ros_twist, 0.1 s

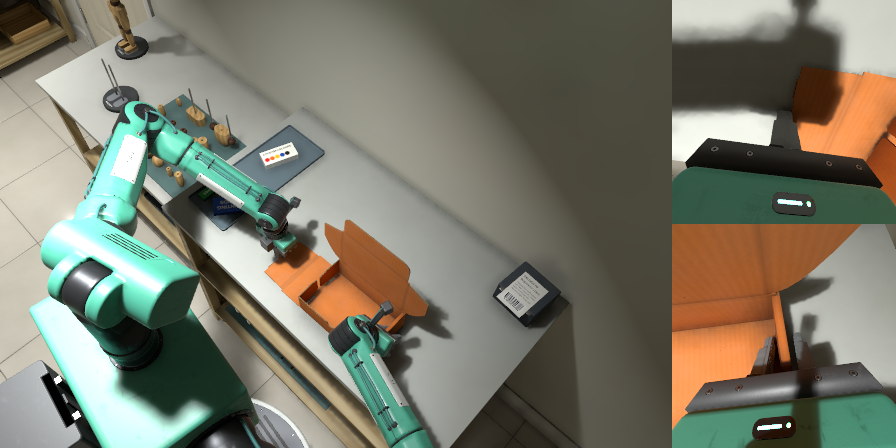R 549 -80 30, 64 -6 -77, 12 -98 17, 28. L 468 299 12, 0 1 -100, 14 -99 -1, 0. Base. Camera 88 -428 1380, 35 43 -83, 78 -62 0

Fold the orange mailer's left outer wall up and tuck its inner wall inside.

right_twist: {linear: {x: 0.000, y: 0.000, z: 0.000}, angular: {x: 0.00, y: 0.00, z: 0.00}}
right_gripper: {position: 0.028}
left_twist: {linear: {x: 0.000, y: -0.025, z: 0.100}, angular: {x: 0.00, y: 0.00, z: 0.00}}
left_gripper: {position: 0.000}
cmd_vel: {linear: {x: 0.000, y: 0.000}, angular: {z: 0.00}}
